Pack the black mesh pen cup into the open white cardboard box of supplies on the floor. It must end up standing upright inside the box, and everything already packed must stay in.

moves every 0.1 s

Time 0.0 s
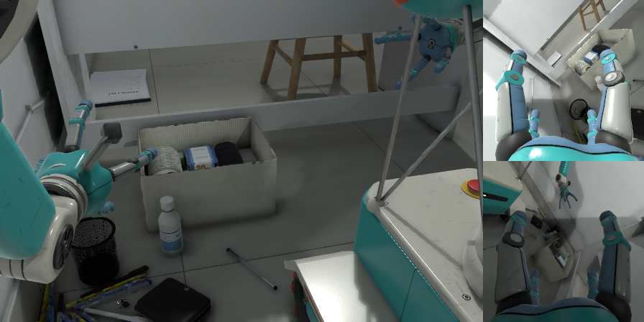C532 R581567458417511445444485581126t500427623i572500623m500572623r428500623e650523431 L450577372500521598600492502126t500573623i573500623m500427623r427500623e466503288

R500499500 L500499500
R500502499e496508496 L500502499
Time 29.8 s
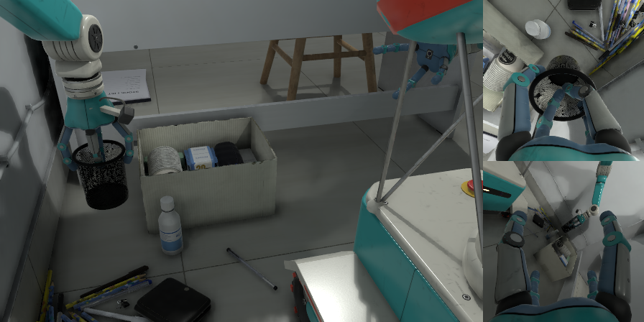C532 R581573458417511445444485581126t500427623i572500623m500572623r428500623e645535425 L436597410500600500523500403000t500507623i544500626m500493624r456500626e434497355

L529471521
L534484526
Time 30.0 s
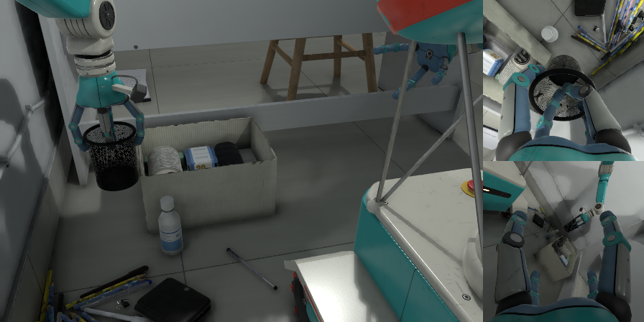C532 R581573458417511445444485581126t500427623i572500623m500572623r428500623e645535425 L442590415500600500523500403000t500507623i544500626m500493624r456500626e434495356

L536492528
L537497528
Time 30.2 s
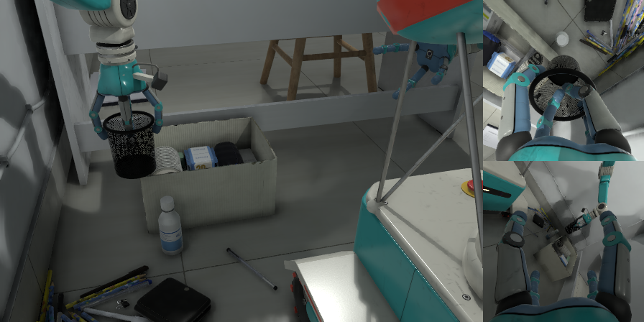C532 R581573458417511445444485581126t500427623i572500623m500572623r428500623e645535425 L449589421500600500523500403000t500507623i544500626m500493624r456500626e435498361

L537498527
L537499528501501501500
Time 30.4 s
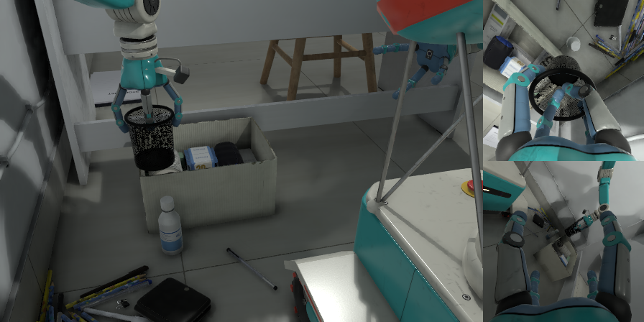C532 R581573458417511445444485581126t500427623i572500623m500572623r428500623e645535425 L458589427501600500523500403000t500507623i544500626m500493624r456500626e438502366

L536498528
L536498528500500500500e518514529
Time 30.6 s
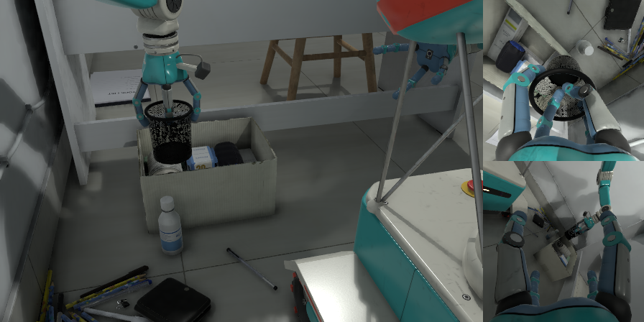C532 R581573458417511445444485581126t500427623i572500623m500572623r428500623e645535425 L465589433500600500523500403000t500507623i544500626m500493624r456500626e441506371

L537499527e520513530
L536501527e522514529
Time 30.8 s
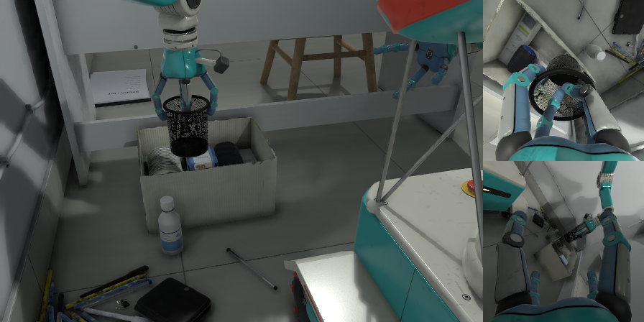C532 R581573458417511445444485581126t500427623i572500623m500572623r428500623e645535425 L473589439500600500523500403000t500507623i544500626m500493624r456500626e446508378

L534505524
L525510517
